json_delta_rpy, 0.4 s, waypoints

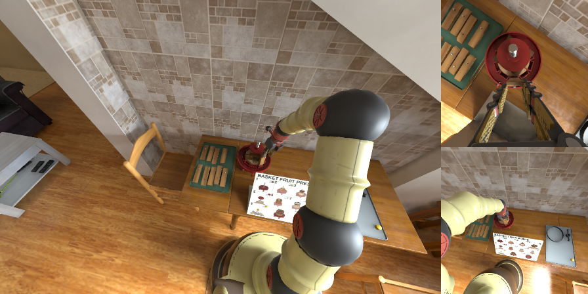R 624 -34 974, 15 7 -99, 51 -86 1, 34. Base. Camera 54 198 1749, 61 6 -79, 9 -100 0

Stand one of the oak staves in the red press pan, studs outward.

{"arm": {"position": {"x": -0.5, "y": -0.2, "z": -4.0}, "rotation": {"roll": 1.6, "pitch": -0.8, "yaw": -0.5}, "grip": 0.19}}
